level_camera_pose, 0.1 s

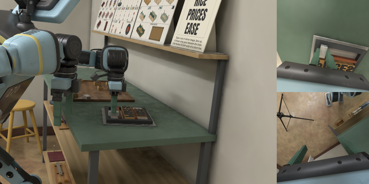R -202 292 904, 0 100 0, 5 0 100, 110. L -72 353 1228, 1 100 0, -14 0 99, 21. Base. Camera 410, 2 22 98, 100 -8 0
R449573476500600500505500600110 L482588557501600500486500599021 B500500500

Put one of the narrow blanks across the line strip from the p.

L482589557501600500486500599000
